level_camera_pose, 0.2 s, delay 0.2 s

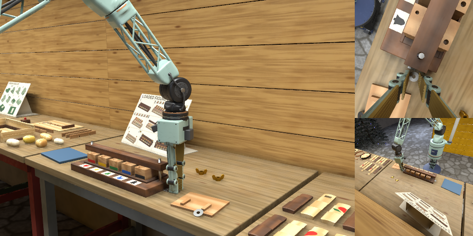R -8 442 1156, 0 100 0, 44 0 90, 27. Base. Camera 1306, 0 17 98, 100 1 0
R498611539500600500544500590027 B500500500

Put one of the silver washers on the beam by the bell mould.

R498602539500600500544500590021
